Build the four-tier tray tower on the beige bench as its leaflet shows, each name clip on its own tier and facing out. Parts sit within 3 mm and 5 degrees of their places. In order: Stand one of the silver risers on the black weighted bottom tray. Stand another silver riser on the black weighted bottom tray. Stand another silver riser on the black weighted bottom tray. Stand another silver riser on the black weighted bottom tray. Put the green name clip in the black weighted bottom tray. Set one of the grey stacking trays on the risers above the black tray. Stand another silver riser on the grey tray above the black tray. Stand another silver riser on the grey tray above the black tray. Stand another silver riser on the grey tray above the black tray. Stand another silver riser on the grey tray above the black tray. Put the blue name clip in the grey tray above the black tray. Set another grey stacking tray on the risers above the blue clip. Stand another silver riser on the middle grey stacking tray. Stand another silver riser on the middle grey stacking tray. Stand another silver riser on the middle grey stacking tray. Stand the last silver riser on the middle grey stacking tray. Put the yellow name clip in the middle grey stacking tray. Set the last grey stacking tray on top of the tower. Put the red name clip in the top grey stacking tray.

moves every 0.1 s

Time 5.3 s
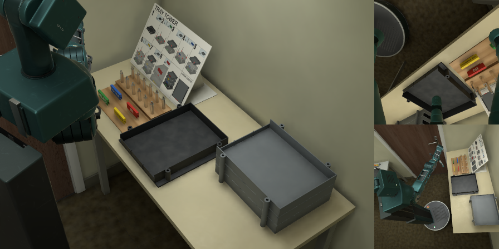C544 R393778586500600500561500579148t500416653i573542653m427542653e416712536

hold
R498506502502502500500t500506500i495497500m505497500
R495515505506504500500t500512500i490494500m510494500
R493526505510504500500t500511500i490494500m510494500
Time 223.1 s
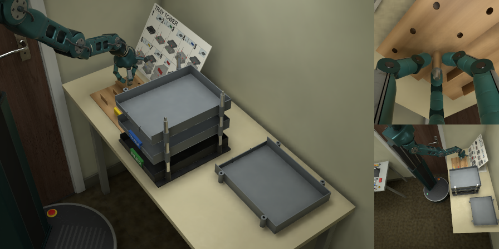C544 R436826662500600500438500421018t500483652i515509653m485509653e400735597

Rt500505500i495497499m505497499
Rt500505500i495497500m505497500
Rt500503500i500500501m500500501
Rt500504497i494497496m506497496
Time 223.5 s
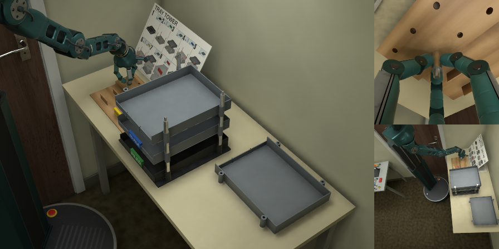C544 R436826662500600500438500421013t500486653i513507653m487508654e400735597

Rt500509495i488493492m513493492
Rt500512493i483490489m517490489
Ri484491490m516491490
hold
hold
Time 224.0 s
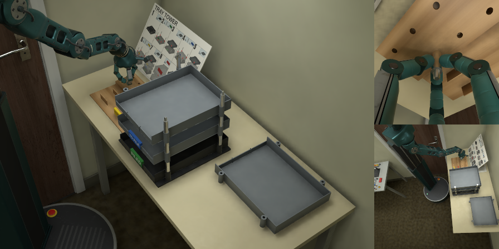C544 R436826662500600500438500421010t500487651i511506652m488507652e400735597

R500490500
R501479500
R500468496500502500500
R501461490500505501500
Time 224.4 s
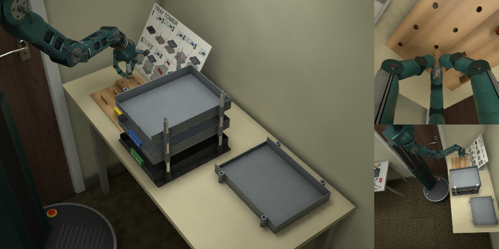C544 R436816661500600501436500423010t500487651i511506652m488507652e397740591

R502460478500508502500
R504461467500510502500
R505464461500512502500
R506467459500512502500
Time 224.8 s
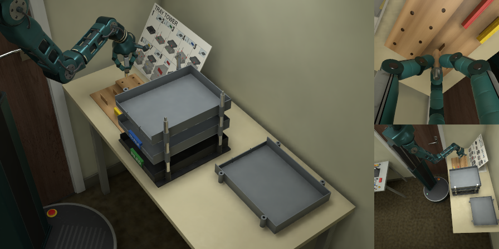C544 R438799646498600502425500434010t500487651i511506652m488507652e393748578

R505468459500512501500
R505468458499512501500
R505469457499511501500
R505470457500511501500
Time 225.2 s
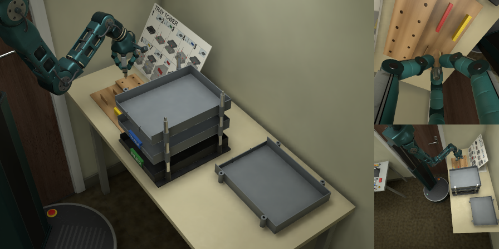C544 R440785628497600504415500448010t500487651i511506652m488507652e390752568

R505470457500512501500
R505470456500512501500
R506472456499512501500
R506473456498512500500
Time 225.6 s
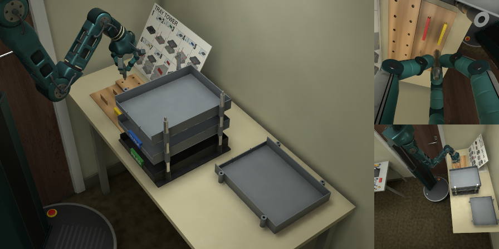C544 R442772609497600505407499464010t500487651i511506652m488507652e390753562

R506476456497511499500
R506481458496510499500
R506486466496508499500
R505491477497505499500
